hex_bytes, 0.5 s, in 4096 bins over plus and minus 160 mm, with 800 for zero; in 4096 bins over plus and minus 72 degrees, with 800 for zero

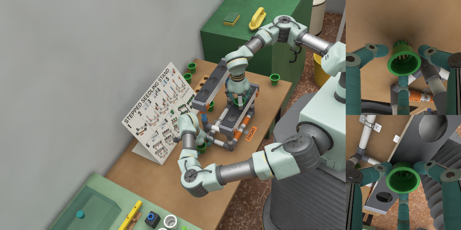R 77 1116 982, 1 100 -1, 85 -1 -53, 41, tips 0 -28 146, 23 13 147, -27 16 146. L -126 1284 885, 10 98 16, -57 -7 82, 53, tips 0 34 147, 30 -17 147, -31 -18 146. Base. Camera 1329, -15 75 64, 98 20 0

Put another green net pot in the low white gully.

80080080080080080089A80077680088C8517FF79683F8017FC7F97FD800800800BE18007A48007B7835800842823800800800800
